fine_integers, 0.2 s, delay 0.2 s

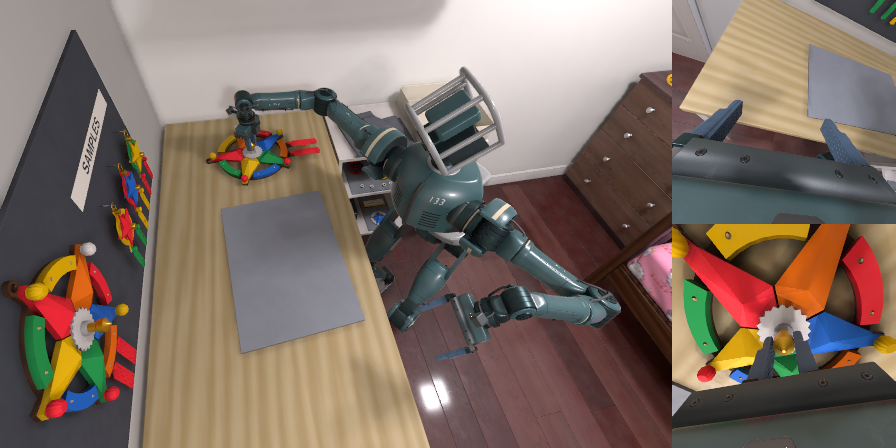R 273 -703 58, 0 0 -100, -89 -46 0, 27. L 413 294 213, 63 -45 -64, -49 -86 13, 110. Base. Camera 834 329 1077, -43 -40 -81, -73 68 5
27319,-70335,5754,26843,-16306,-68,2664,41283,29429,21316,25171,-5844,11186,11000,0,0,0

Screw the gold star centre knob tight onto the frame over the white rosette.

27351,-70469,5551,17401,-26067,-59,1659,41319,29376,21326,25177,-5848,11184,11000,0,7,0
